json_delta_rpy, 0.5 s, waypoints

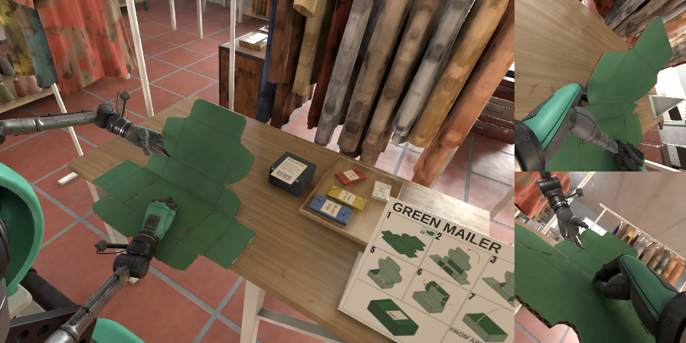R 444 -43 9, 75 22 -62, 59 19 78, 0, tips 17 53 122, 25 58 126, 6 54 126, -9 40 62, -21 40 56. L 568 77 91, -34 -92 -20, -85 21 48, 96, tips 15 12 123, 21 -99 126, 4 -106 125, -13 -107 121, -28 -101 104. Base. Camera 26 -529 714, 68 32 -66, 49 -87 7

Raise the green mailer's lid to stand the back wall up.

{"right": {"position": {"x": -1.3, "y": 0.6, "z": -15.3}, "rotation": {"roll": -0.5, "pitch": 1.7, "yaw": 0.2}, "thumb": {"thumb_x": -0.7, "thumb_y": -1.4, "thumb_z": -0.2}, "index": {"index_x": -2.0, "index_y": -7.7, "index_z": -2.5}, "middle": {"middle_x": -0.9, "middle_y": -8.8, "middle_z": -3.5}, "ring": {"ring_x": 0.0, "ring_y": -0.1, "ring_z": -0.1}, "little": {"little_x": 0.2, "little_y": 0.0, "little_z": 0.1}}, "left": {"position": {"x": -31.0, "y": 15.8, "z": 5.3}, "rotation": {"roll": 3.6, "pitch": -12.2, "yaw": -17.3}, "thumb": {"thumb_x": 0.0, "thumb_y": -0.3, "thumb_z": -0.5}, "index": {"index_x": -0.2, "index_y": 3.5, "index_z": 0.4}, "middle": {"middle_x": 0.0, "middle_y": -0.2, "middle_z": 0.0}, "ring": {"ring_x": 0.1, "ring_y": 0.4, "ring_z": 0.4}, "little": {"little_x": -1.0, "little_y": -3.0, "little_z": -2.0}}, "base": {"forward": -0.1, "left": 0.2, "turn_left": 0.0}}
